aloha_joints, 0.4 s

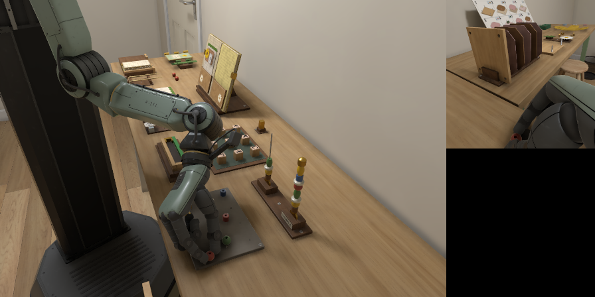R joints -21 7 81 -50 -74 132, 639 33 27, 62 0 -79, 0 -100 0, 2, tips 20 40 148, 22 69 150, 8 52 87, -14 48 77. Torso joints 728. Camera 979 -216 528, -64 55 -54, 65 76 0
[-0.369, 0.131, 1.407, -0.872, -1.300, 2.311, 0.01, 0.020, 0.040, 0.148, 0.022, 0.069, 0.150, 0.008, 0.052, 0.087, -0.014, 0.048, 0.077, 0.728]

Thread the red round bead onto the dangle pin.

[-0.371, 0.115, 1.520, -0.851, -1.351, 2.225, 0.00, 0.020, 0.044, 0.147, 0.023, 0.065, 0.149, 0.008, 0.052, 0.080, -0.014, 0.048, 0.073, 0.728]
